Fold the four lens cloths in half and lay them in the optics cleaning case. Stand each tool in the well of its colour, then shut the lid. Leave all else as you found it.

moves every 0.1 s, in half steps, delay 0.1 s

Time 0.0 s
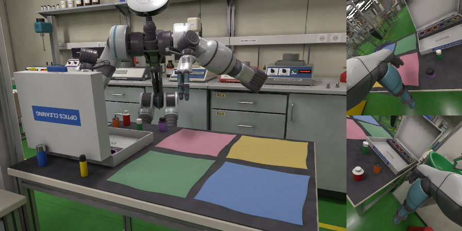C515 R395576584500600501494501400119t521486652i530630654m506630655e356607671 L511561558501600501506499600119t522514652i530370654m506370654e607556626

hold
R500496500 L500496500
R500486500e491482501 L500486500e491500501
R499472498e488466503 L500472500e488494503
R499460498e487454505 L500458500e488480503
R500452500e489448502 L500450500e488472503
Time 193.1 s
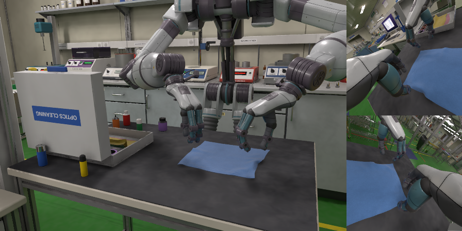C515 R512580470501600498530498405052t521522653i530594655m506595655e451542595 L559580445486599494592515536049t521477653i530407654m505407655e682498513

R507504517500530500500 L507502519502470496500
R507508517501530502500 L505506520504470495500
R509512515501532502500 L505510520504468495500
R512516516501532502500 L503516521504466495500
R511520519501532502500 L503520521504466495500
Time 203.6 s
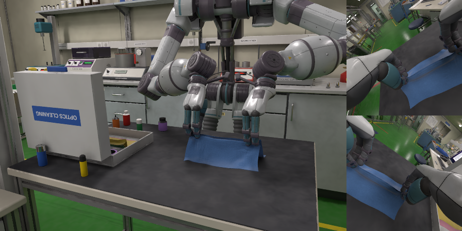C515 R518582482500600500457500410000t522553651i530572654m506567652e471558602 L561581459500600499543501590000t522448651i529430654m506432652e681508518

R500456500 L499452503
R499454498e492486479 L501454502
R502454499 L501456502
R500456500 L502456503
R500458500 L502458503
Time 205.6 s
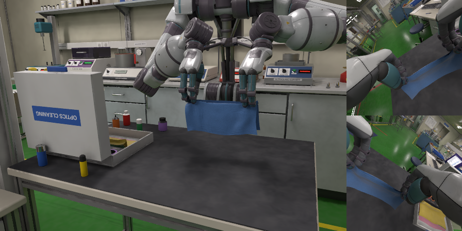C515 R515553488500600500457500410000t522553651i530572654m506567652e467552594 L559553467500600500543500590000t522448651i529430654m506432652e684498515

R492500507 L492500507
R483500515 L483500515
R469498526e470498527 L469500526
R456496535 L456498535
R442496544 L443498545
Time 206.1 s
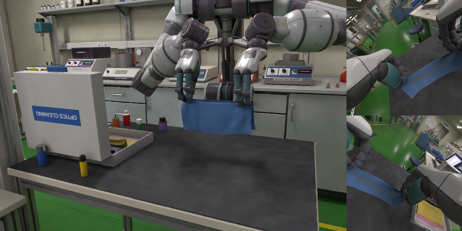C515 R511553491499600500457500410000t522553651i530572654m506567652e464552597 L555553470500600500543500590000t522448651i529430654m506432652e681500514

R436498549 L435500550
R431498552 L431498552e434528474
R427498553 L428496554e428526473
R427498550 L428498552e426528477
R430500546 L429502549e423532480
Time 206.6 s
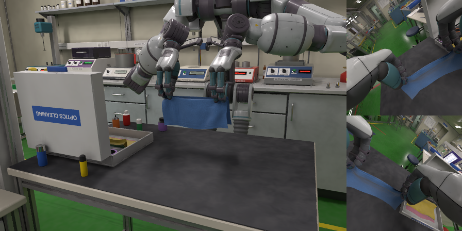C515 R493552505500600500457500410000t522553651i530572654m506567652e451551613 L537552484500600500543500590000t522448651i529430654m506432652e666508508

R429498544 L429498544e422528481
R427502546 L426500544e418526483
R424500545 L423502546e413526486
R418500546 L419500548e405526489
R415500548 L416500550e402524491
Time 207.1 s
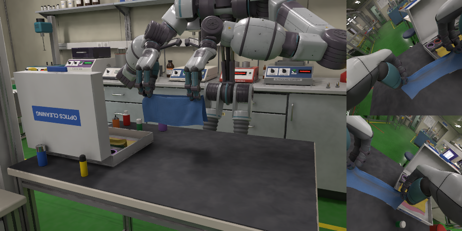C515 R473552517500600500457500410000t522553651i530572654m506567652e439547632 L517552496500600500543500590000t522448651i529430654m506432652e644515503

R415502548 L415500548e400522496
R414500546 L414498546e401518501
R415500545 L417500544e403516504
R421500542 L422502544e408514506
R426500539 L427500541e415510509
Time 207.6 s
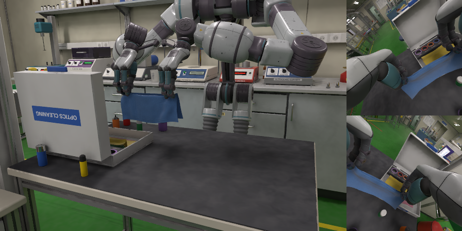C515 R450552530500600500457500410000t522553651i530572654m506567652e428538655 L494552509500600500543500590000t522448651i529430654m506432652e617521503

R433500535 L434498537e424506510
R442500532 L440500533e434506511
R450502530 L448504531e443506513
R453504526 L453504526e449504512
R454506525 L456506524
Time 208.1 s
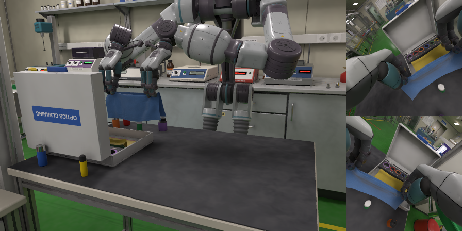C515 R434552539500600500457500410000t522553651i530572654m506567652e422527671 L477552518500600500543500590000t522448651i529430654m506432652e597523505

R457512525 L458510523
R459512522 L462512522
R466514518 L467514519
R477516512e496482521 L475516513
R485516509e498488515 L483516507
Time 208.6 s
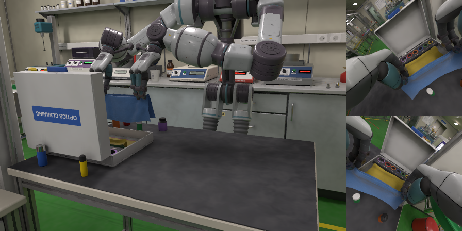C515 R423556545500600500457500410000t522553651i530572654m506567652e421521680 L467556524501600500543500590000t522448651i529430654m506432652e585525509

R491518505 L493518504
R498524501 L499524503
R499524498 L500524500e505504501
R500528500 L500528500
R500530500 L500528500
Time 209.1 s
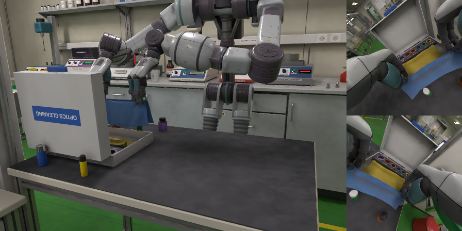C515 R422561545500600500457500410000t522553651i530572654m506567652e421521683 L466561525500600500543500590000t522448651i529430654m506432652e584527511

R500528500 L500528500
R500520500 L499520498
R500514500 L500514500
R500508500
L500504500
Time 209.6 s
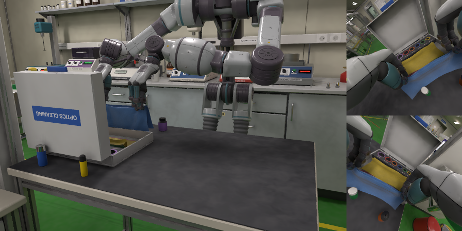C515 R422567545500600500457500410000t522553651i530572654m506567652e423523683 L465567525500600500543500590000t522448651i529430654m506432652e585529512

hold
hold
hold
hold
hold
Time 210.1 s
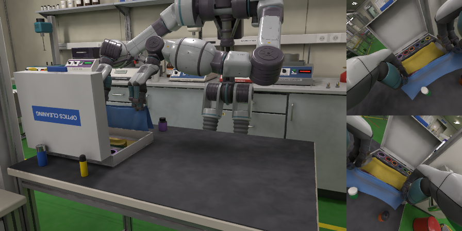C515 R422567545500600500457500410000t522553651i530572654m506567652e423523684 L465567525500600500543500590000t522448651i529430654m506432652e585529513

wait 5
R497500495 L498500497
R494502490 L497502490
R492504482 L492504482
R488506477 L487506475
R485506471 L484506470e497490495
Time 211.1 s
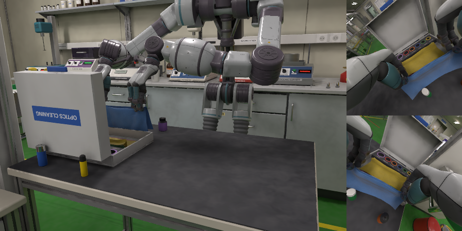C515 R421568543500600500457500410000t522553651i530572654m506567652e423525681 L465568523500600500543500590000t522448651i529430654m506432652e585529512

R484506470 L484506470e496488493
R484506470 L484506470
R485508471 L486508473
R487508475 L486508473
R488508477 L488508477
